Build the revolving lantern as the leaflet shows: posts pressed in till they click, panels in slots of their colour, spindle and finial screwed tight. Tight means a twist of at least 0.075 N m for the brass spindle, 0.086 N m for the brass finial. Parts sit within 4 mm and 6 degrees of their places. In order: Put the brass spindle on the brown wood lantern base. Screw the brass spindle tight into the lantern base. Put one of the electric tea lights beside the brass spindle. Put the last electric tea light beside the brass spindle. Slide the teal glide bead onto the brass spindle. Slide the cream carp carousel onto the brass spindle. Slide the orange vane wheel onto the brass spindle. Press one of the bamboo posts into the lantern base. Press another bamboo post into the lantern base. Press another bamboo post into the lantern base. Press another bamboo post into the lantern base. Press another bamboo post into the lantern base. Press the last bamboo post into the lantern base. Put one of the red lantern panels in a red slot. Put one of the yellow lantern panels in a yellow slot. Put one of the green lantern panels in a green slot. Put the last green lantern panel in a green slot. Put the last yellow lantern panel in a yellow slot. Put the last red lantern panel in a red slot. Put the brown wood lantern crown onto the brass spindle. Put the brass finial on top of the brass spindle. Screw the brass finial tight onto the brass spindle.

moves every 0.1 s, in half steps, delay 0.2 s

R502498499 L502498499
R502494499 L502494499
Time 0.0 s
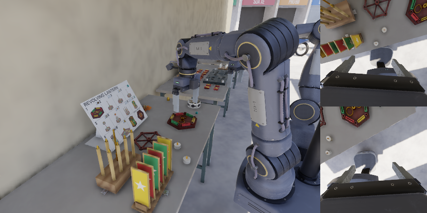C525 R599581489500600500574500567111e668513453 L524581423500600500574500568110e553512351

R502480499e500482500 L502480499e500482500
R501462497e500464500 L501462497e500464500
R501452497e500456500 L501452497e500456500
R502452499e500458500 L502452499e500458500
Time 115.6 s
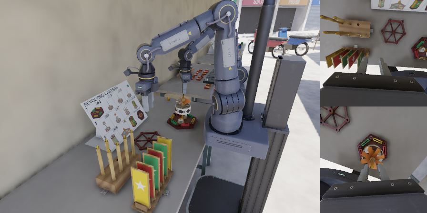C525 R536599525500600500498500600028e601502555 L481589428501600500544499590032e549498441

R552464589500522498500 L447550481e427534520
R553470593500516498500 L460540484500502502500
R552472595502512500500 L469528490
R554474595502510500500 L485514495
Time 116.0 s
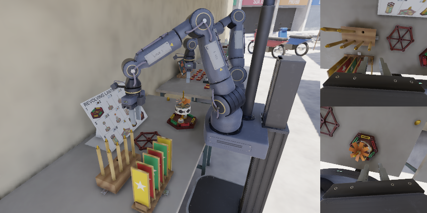C525 R545590541499600500515500599028e616500554 L469600424501600500544499590032e535503444

R551474593500512500500
R552474595500514500500
R552476597502516500500
R546480590502518498500
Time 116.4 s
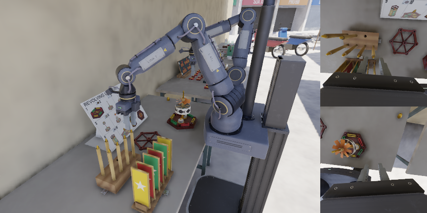C525 R558584564499600499526501597028e631499548 L465604423500600500545499589032e529507445

R541482583502522498500
R531484565502520500500
R524488546502516500500
R514494526
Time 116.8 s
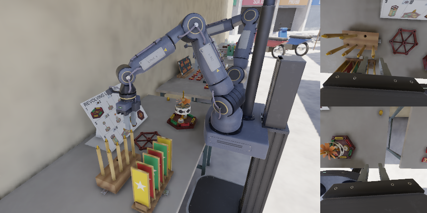C525 R567580583500600500539500592028e633499546 L465604423500600500545500589032e529506445

hold
hold
hold
hold
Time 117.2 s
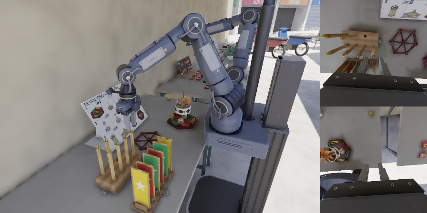C525 R569579588500600500544500590028e633499546 L465604423500600500545500589032e529506445

hold
L502498498
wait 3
L502520498
L502542498
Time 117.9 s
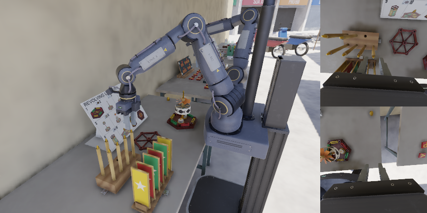C525 R569579588500600501544500590028e633499546 L465604423500600500545500589032e529506445

L502558500
L502562500
L502554498498500502500
L502542498
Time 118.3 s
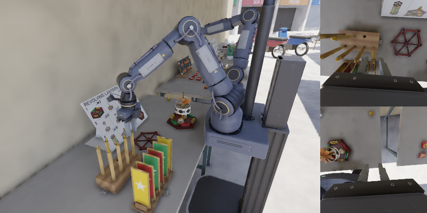C525 R569579588500600500544500590028e633499546 L465615423500600500545500589032e524510446

L504522499500500500500
hold
hold
hold
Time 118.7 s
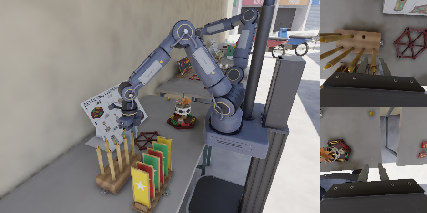C525 R569579588500600501544500590028e633499546 L465621423500600500545500589032e521512446

L500498500500500500468
hold
hold
hold
hold
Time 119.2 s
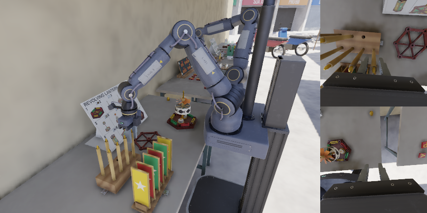C525 R569579588500600501544499590028e633499546 L465621423500600500545500589016e521513446

hold
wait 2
L502478500
L502452500e523482503
L502426500e537474502
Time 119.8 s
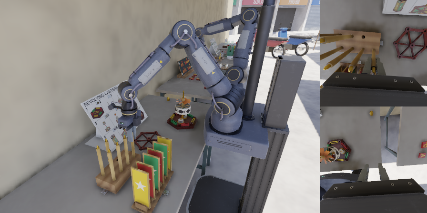C525 R569579588500600501544499590028e633499546 L465619423500600500545500589013e522512446

L505414503e544470496
L510408518e554468496
L518412537500502500500e558470502
L527426559500504500500
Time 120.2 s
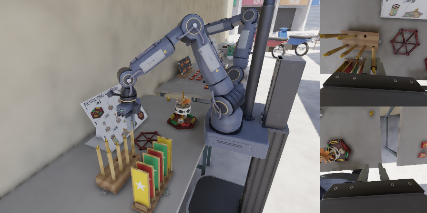C525 R569579588500600501544499590028e633499546 L466602424500600500545500589013e531505445

L535442576500504500500
L539454586500504498500
L540460589500506498500e553484519
L542464589500506500500e549488520
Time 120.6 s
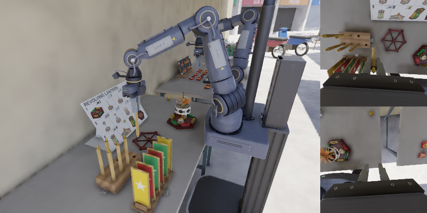C525 R569579588500600501544499590028e632499546 L471589437499600500547501588013e542501446

L544464587502506500500e549492516
L546466588
L546470586500504500500
L550470587500506500500
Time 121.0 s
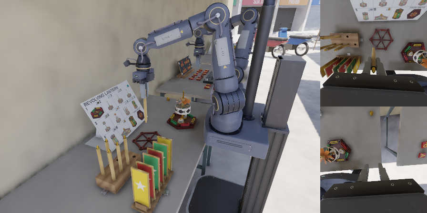C525 R569579588500600500544499590028e632499546 L482581459499600500551500586013e556498451

L552472587
L553476583502504500500e538502524
L556478586
L558480586500504500500
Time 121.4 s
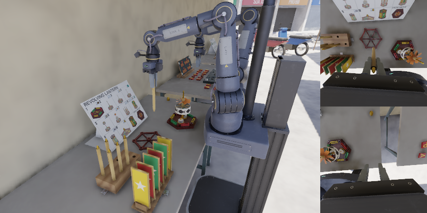C525 R569579588500600501544499590028e632499546 L492575478499600500554501584013e565497455

L557482584500504498500
L558486579502504498500
L563492582502504500500e535510529
L565498582500506500500e536512535
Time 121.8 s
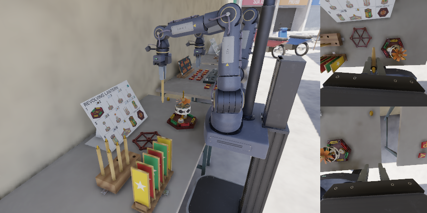C525 R569579588500600500544500590028e632499547 L505571497500600499556501583013e573499460

L565502580500506500500e532514532
L564510576502506500500e529516530
L566514576502506500500e530518532
L567518573502506500500e530520532
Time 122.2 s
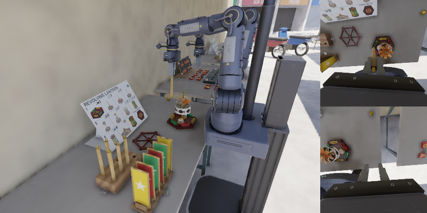C525 R569579588500600500544500590028e632499547 L519572515500600499560501580013e580502467

L569524571502506500500e528522533
L569528571502508500500e528524535
L564534568502508500500
L556550557502506500500
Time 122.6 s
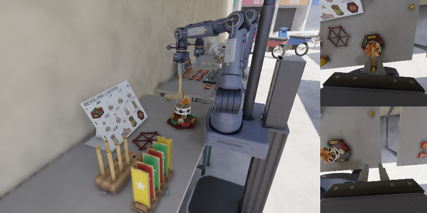C525 R569579588500600500544500590028e632499547 L534577532500600499563501577013e587507475

L545568545500504500500
L528584527
L512596510502502500500e510530535
L502594500e505528534
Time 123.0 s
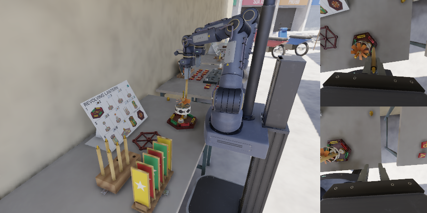C525 R569579588500600500544500590028e632499546 L544592542499600499566501575013e591513483

L499586496e501526531
L501566496
L501548496
L502524498
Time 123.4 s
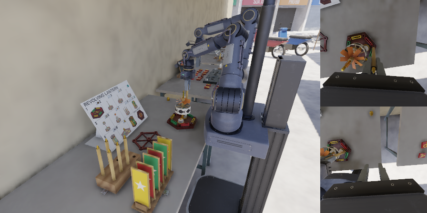C525 R569579588500600500544500590028e632499546 L544611542500600500567500575013e591518489

hold
hold
hold
hold
hold
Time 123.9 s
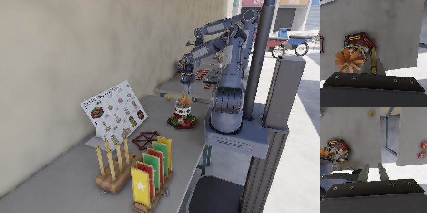C525 R569579588500600500544500590028e632499546 L544614543500600500567500575013e591519490

L499498496
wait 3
L501500496
L503504493
L505508493
L503508495
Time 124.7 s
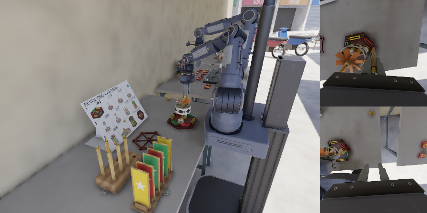C525 R569579588500600500544500590028e632499546 L544614542500600500566500575013e591519490

L502510498
L500510498
L499510496
L501508496
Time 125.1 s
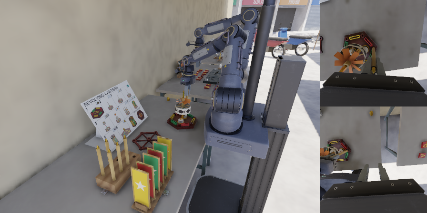C525 R569579588500600500544500590028e632499546 L544616542500600500567500575013e591520491

hold
hold
hold
L500506498
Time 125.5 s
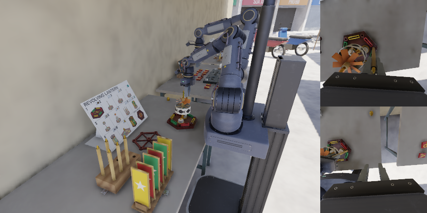C525 R569579588500600500544500590028e632499546 L544618542500600500567500575013e591520491

L500514498
L502518498
L502522498
L501522496
L501520496
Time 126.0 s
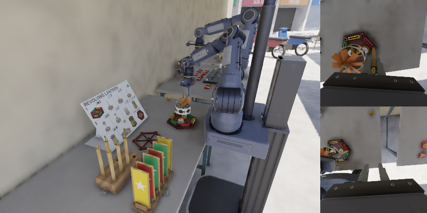C525 R569579588500600501544500590028e632499547 L544618542500600500567500575013e590521492

L501510496
R500498498 L501502496
L503500495
hold
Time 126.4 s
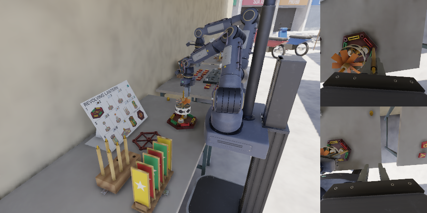C525 R569579588500600500544500590028e632499546 L544619542499600501567500575013e590520491

hold
hold
L501500496498500498511
hold
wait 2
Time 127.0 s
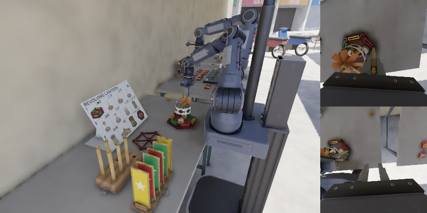C525 R569579588500600500544500590028e633499546 L544619542499600501567500575013e590520491

L502498498
hold
hold
hold
L500476498500500500508e509496494
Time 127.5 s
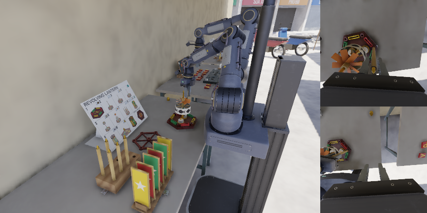C525 R569579588500600500544500590028e633499546 L544619542500600500567500575024e590521492

L499450496
L498426492
L490414484500498500500
L473424459500496500500
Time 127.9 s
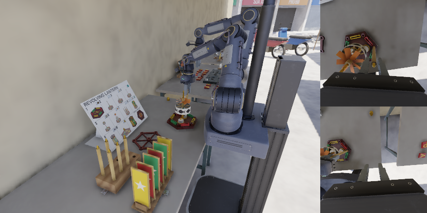C525 R569579588500600500544500590028e632499546 L544609541500600500567500575029e591517488

L455442434500494500500e489464457
L445466418500492500500e485468460
L444482412500492500500e479472462
L441492409500494500500e476474464
